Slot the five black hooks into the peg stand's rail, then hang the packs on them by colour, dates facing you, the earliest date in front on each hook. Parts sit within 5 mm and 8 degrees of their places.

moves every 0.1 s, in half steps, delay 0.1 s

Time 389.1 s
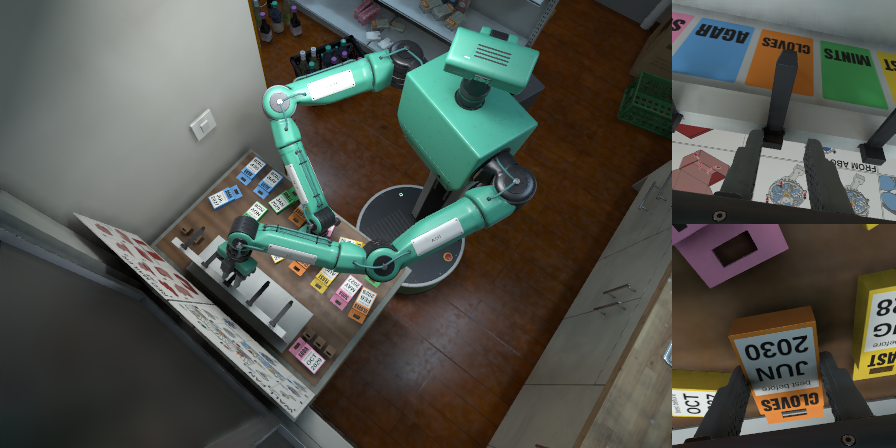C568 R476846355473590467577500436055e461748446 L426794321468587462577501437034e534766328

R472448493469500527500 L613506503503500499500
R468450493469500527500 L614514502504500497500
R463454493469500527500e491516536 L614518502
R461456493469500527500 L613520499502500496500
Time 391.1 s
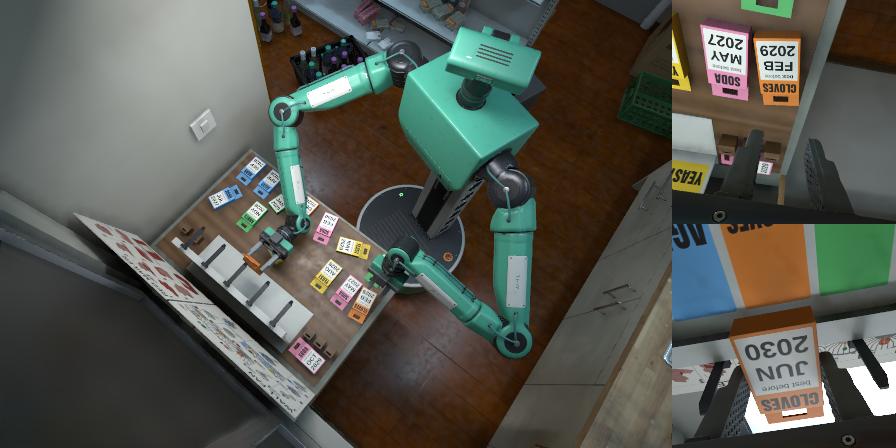C568 R436813339438474426577500436055e463776458 L534817318471590467577501436034e623785281

L510502503
hold
hold
hold
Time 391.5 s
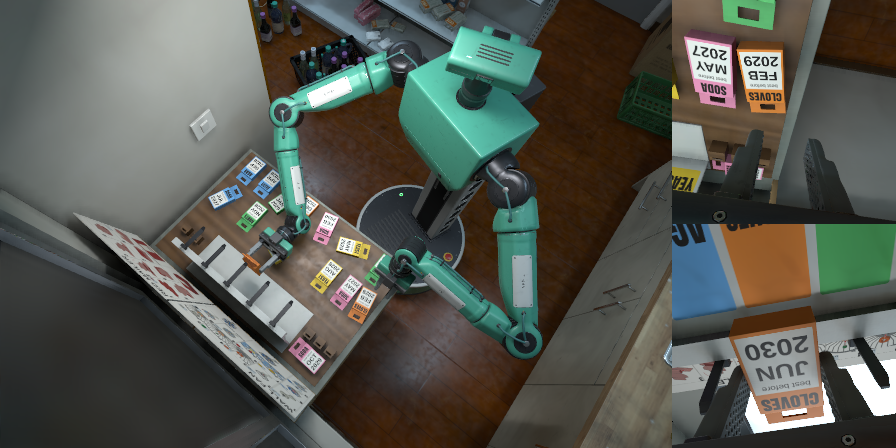C568 R436813339438474426577500436055e463776458 L538819318472590467577501436034e627783281

hold
R502496505
L498498504
hold
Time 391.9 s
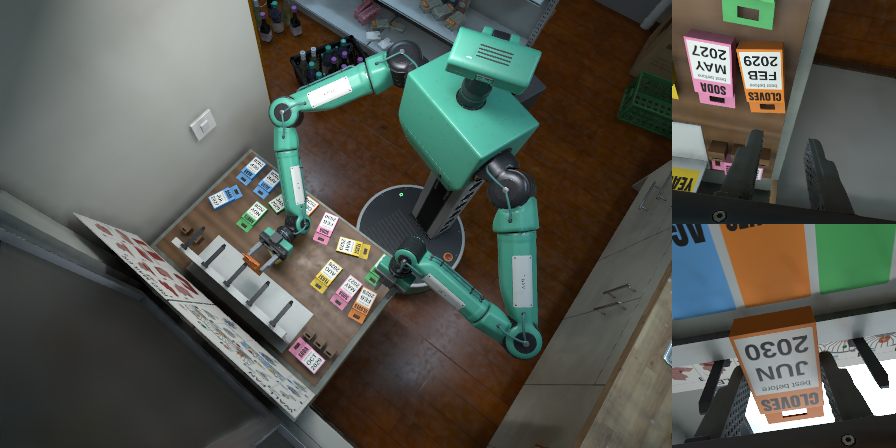C568 R436812339438474426577500436055e463776458 L538819318472590467577501436034e627783281

hold
hold
R490498488
R477500475
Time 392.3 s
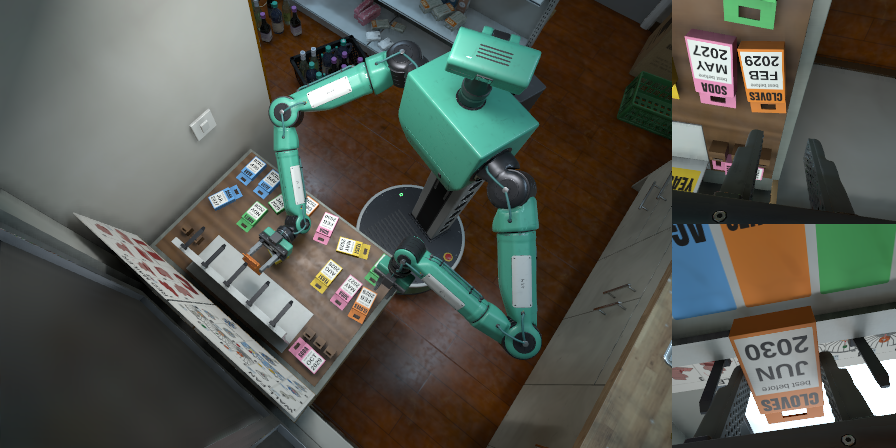C568 R436812339438474426577500436055e463776458 L538819318472590467577501436034e626784281

R466500460
R463502454e516504450
R463500454
R468498461
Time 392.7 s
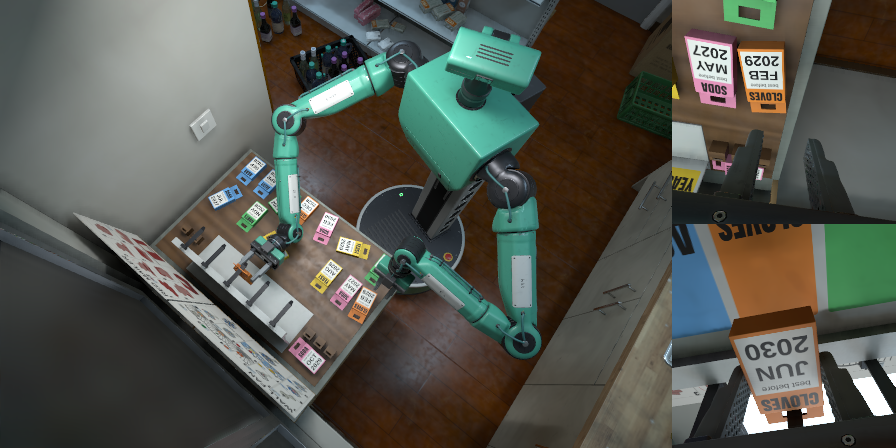C568 R428813330439473426577500436055e465777451 L538819318472590467577501436034e626784281

R480502477
R493504492501500498515
hold
hold
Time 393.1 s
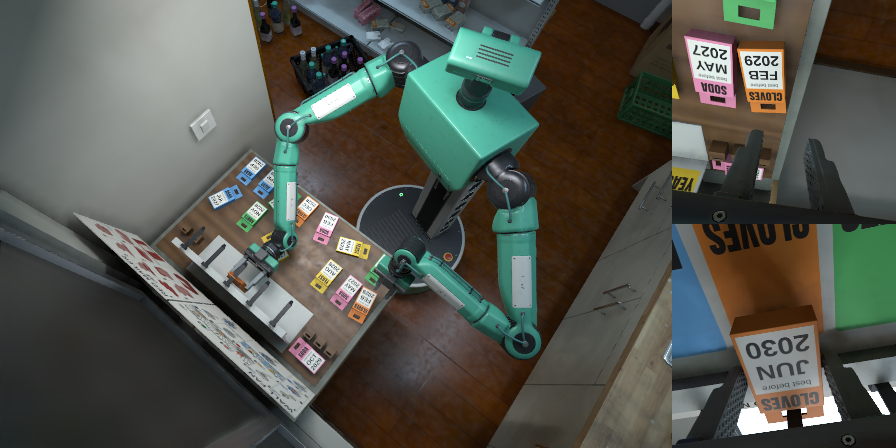C568 R424814325438474426577500436070e468778445 L538819318472590467577501436034e626784281

hold
R502498505503500499500 L497498501500500500540
R515502523513500493500 L480500486503500499540
R532504543526500484500e468462553 L460504468504500497540
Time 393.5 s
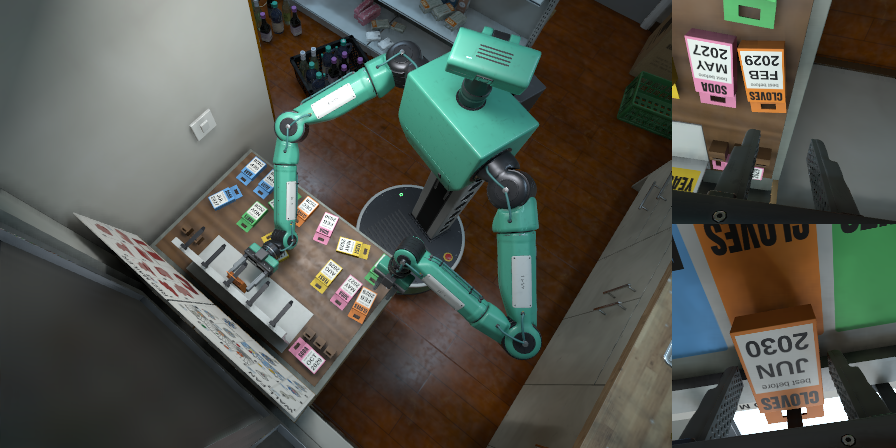C568 R425814326438476425577500436070e467778446 L537819317472590468577501436050e626784281

R542506555532500481500e464448562 L442506455504500496540
R543508556535500480500e469444556 L434508449505500494523
R546512555537500481500e476446544 L431510442508500493500
R549510554535500480506e479440541 L430510440508502493500
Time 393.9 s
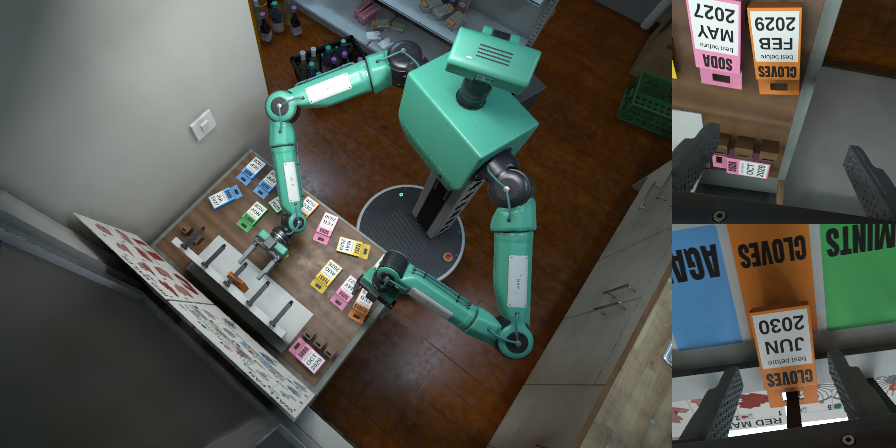C568 R433816336436502423577504437070e461769458 L525820307476593471577500436102e621784281

R552512553536498478500e484440528 L430512440507502495500
R552514553536498478500e487436520 L429512441507502495500
R553514554536498478500e491436513 L429512441507500495500
R556514553536498478500e494432508 L429514441507500495500
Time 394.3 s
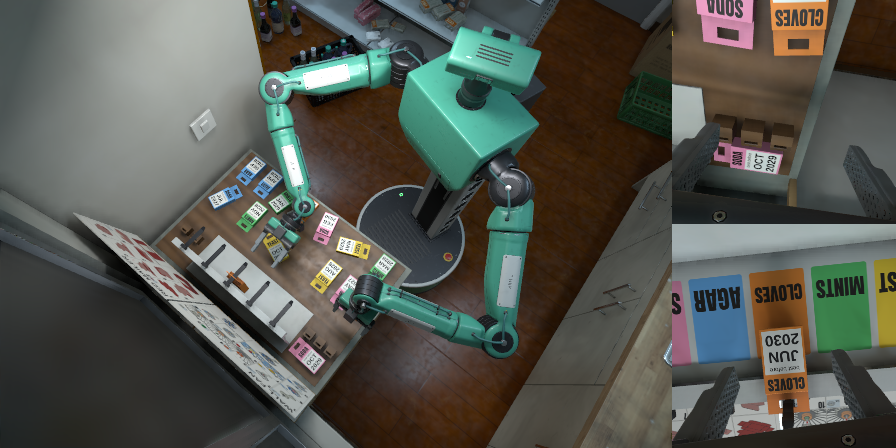C568 R444819347440531426579508439076e457756465 L510823294480595477576500435102e611784282

R556516553536498478500e496434500 L431516442507500495500
R555516550535498480500e501434494 L431518442507502495500e459500510
R558518550536496478500e504436488 L432522443507502495500e427496517
R560518550536496478500e505444489 L432524443505502494500
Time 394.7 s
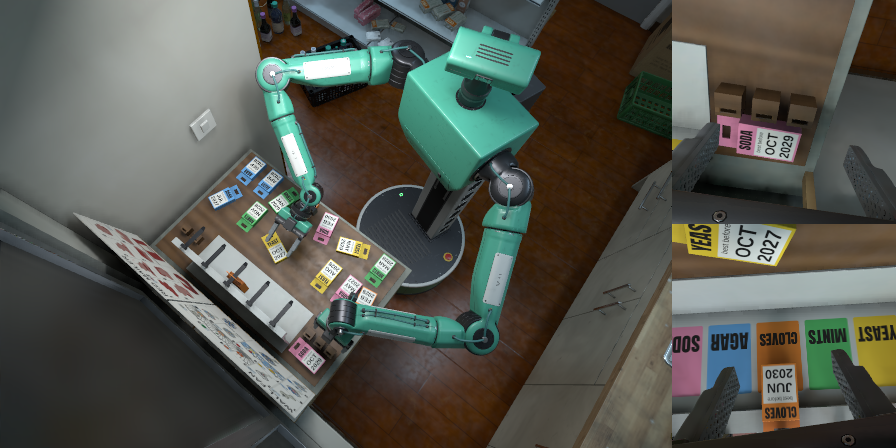C568 R455822357448557436581510443076e456743466 L495827282484597483576501435102e598784284

R560518550536496478500e504462493 L433530446505500494500
R560518550536496478500e504472493 L439538451505500494500
R560518550534496477500e505466489 L456540464504500496500
R561522551534496477500e505480491 L474542480504502497500
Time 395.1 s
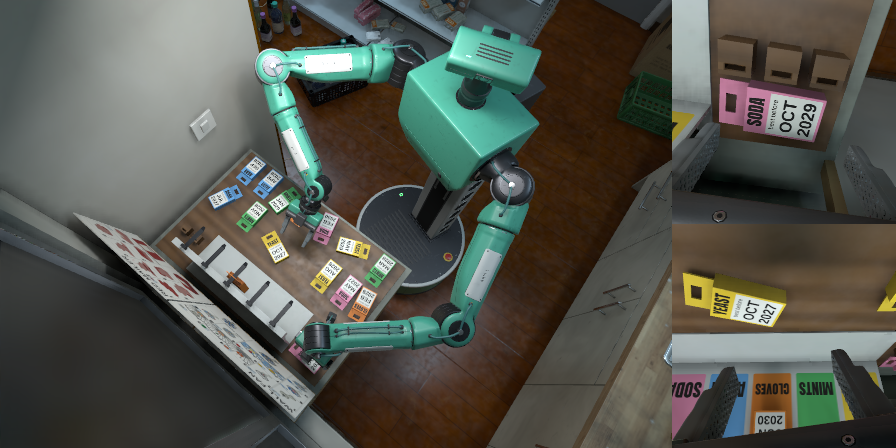C568 R468826367461578452585511448076e457734465 L481834271489599489576501435102e582782289

R563520548534494477500e503496490 L489522490
R563520548534494477500 L498506499
R563524548533494474500
R561526549533494474500
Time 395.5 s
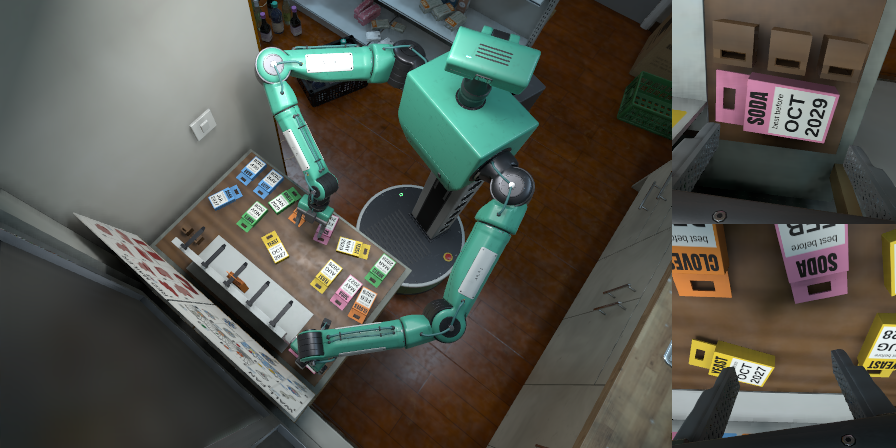C568 R480831377477593471588508454076e458731463 L479839269490599490575501434102e577783292

R558530545532494476500
R554534543532494476500
R545540534529496479500
R532538525522498484500e504528475
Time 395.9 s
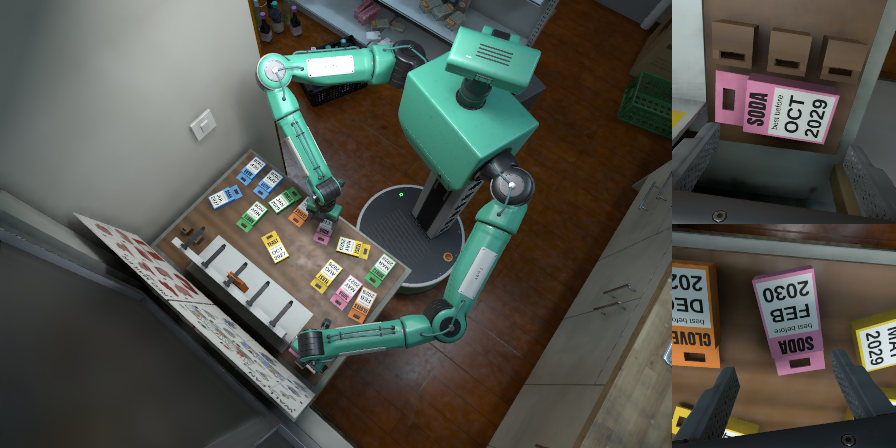C568 R492838385495600493591502459076e458732459 L479839269490599490575501434102e577783292

R517524515512498490500e503516481
R505508507e501506494
Re501500498
R503502504
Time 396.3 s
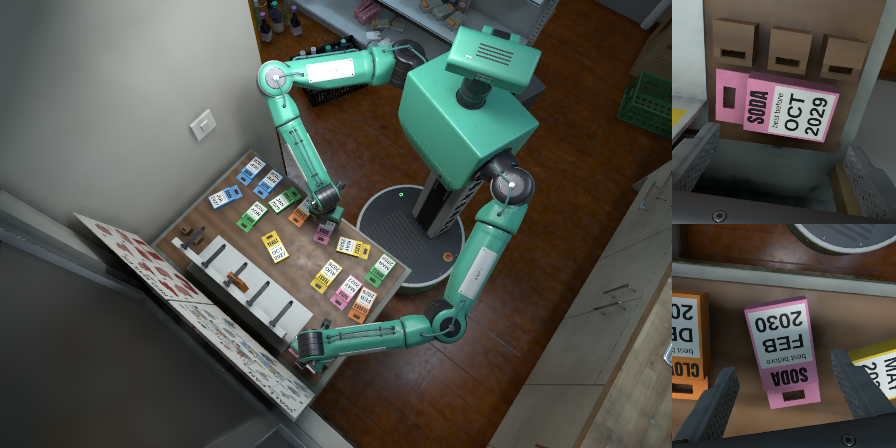C568 R495843387501600500592499460076e459734456 L479839269490599490575501434102e577783292

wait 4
R499500502
hold
hold
hold
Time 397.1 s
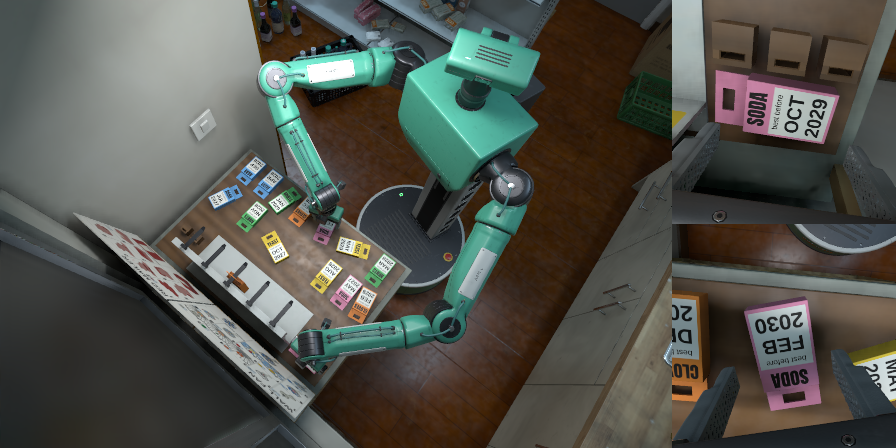C568 R495843387501600500592499460076e459735455 L479839269490599490575501434102e577784292

Re495522511
Re488560532
R503500504e487584543 Le491498504
Re493590541
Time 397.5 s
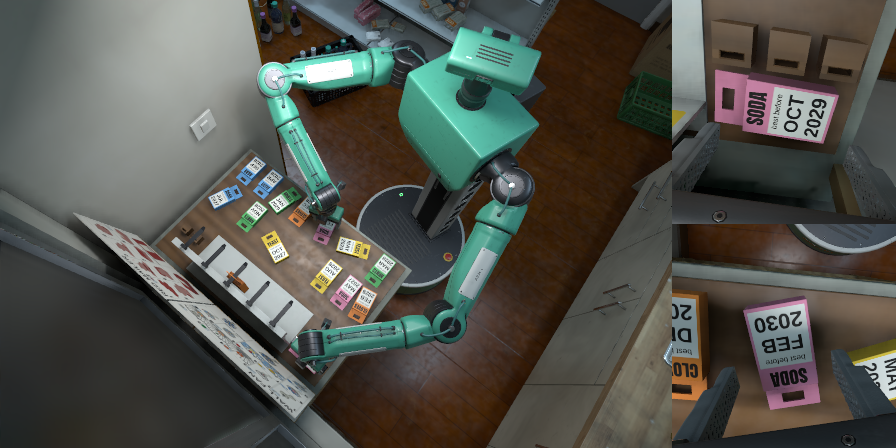C568 R495843387501600500592499460076e458740458 L479839269490599490575501434102e577783292

Re498588539
R502500501e503592538
Re510594534
Re514592530
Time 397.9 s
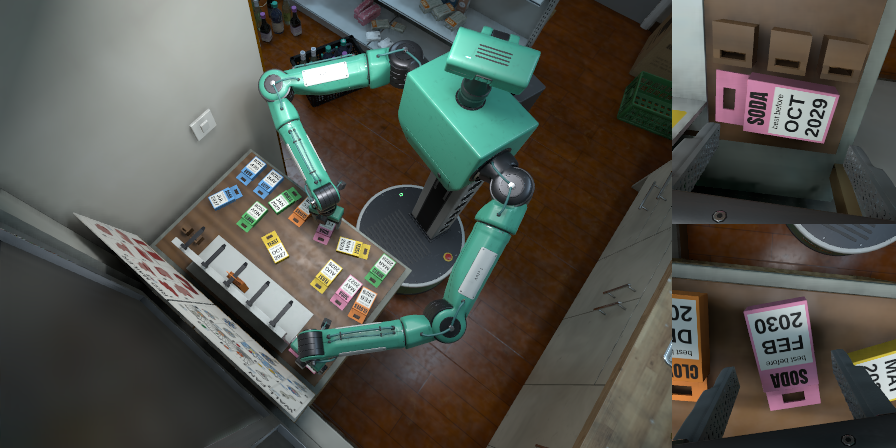C568 R495843387501600500592499460076e457758467 L479839269490599490575501434102e577783292

Re518586527
Re524588523
Re529588519
Re533586515
